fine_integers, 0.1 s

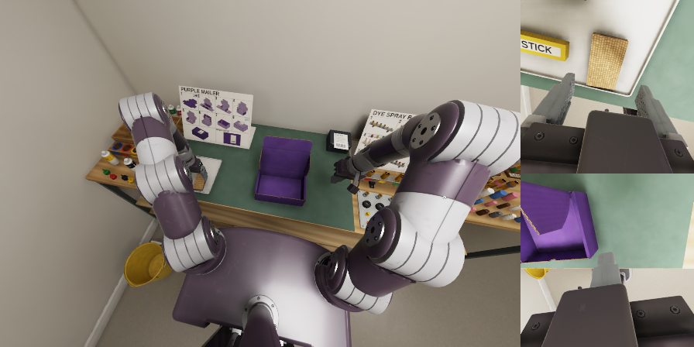R 416 -213 1066, 14 21 -97, 5 -98 -20, 0. L 390 409 934, -2 -1 -100, 8 -100 1, 84. Base. Camera 10 14 1680, 52 10 -85, 19 -98 0
41633,-21261,106580,-29291,-581,-2114,0,38992,40887,93406,31315,1223,-371,8387,0,0,0

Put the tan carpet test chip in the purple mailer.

41624,-21267,106570,-29292,-584,-2120,0,39663,41541,89719,31315,1090,-382,7987,15,6,0
